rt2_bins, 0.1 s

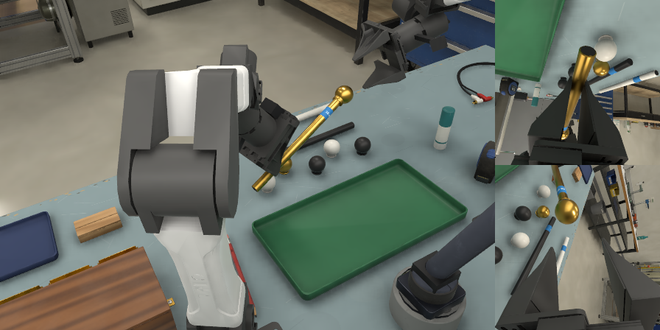R 373 -163 186, 18 93 -33, 28 28 92, 60. L 310 83 92, 17 -60 -78, 97 23 4, 15. Camera -239 373 614, 71 -31 -63, -46 -89 -7

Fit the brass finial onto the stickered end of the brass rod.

0 132 117 129 128 128 128 52 115 125 131 135 127 123 238
